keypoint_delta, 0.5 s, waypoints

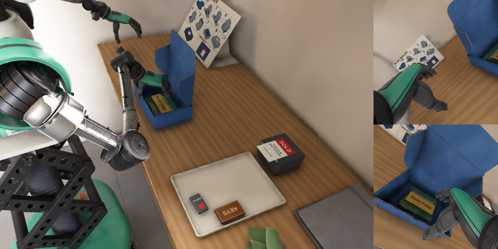R -103 700 898, -1 100 9, 90 -3 44, 96, tips 15 -12 123, 21 102 125, 4 102 125, -12 102 122, -27 98 105. L -236 628 1215, 23 97 6, -95 24 -21, 84, tips 15 3 125, 21 -96 126, 4 -97 126, -13 -97 121, -28 -97 106. Base. Camera 1573, 3 69 72, 100 -5 0

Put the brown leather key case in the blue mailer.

R571494329499498498499500498t500503501i500499500m500501500r500501500l499504498 L500500500505498501496500499m500501499r500500500l500499500 B500500500
